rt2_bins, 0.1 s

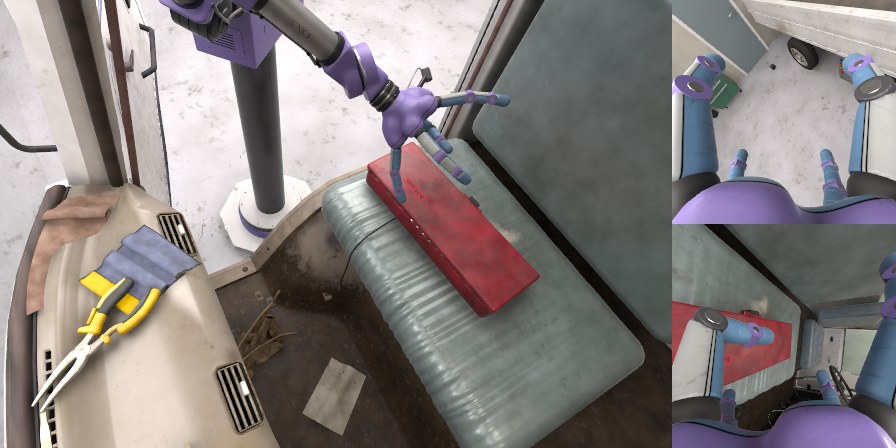R 670 -363 195, 88 -4 -47, 21 -86 47, 109, tips 0 -31 163, 140 0 161, 0 97 179, -140 0 161. L 473 684 491, 73 42 -54, 57 -80 15, 195, tips 0 110 179, 110 0 179, 0 -110 179, -110 0 179. Camera 580 -965 817, -11 49 -86, 93 35 8

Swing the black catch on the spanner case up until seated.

0 137 116 120 120 128 125 113 128 128 128 128 128 128 128 128 128 128 128 128 128 128 128 128 128 128 0 128 128 128 128 128 128 128 128 128 128 128 128
